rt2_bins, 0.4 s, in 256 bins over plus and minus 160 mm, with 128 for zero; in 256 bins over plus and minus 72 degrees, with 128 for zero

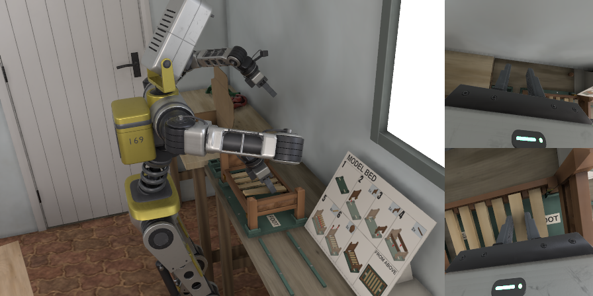R 370 -87 80, 44 0 -90, 0 -100 0, 25. L 501 229 316, 64 -6 -77, -9 -100 0, 33. Base. Camera -134 -1393 933, 22 87 -44, 96 -28 -6

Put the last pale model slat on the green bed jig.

0 131 128 121 128 125 128 255 128 128 128 128 128 128 179 128 128 128
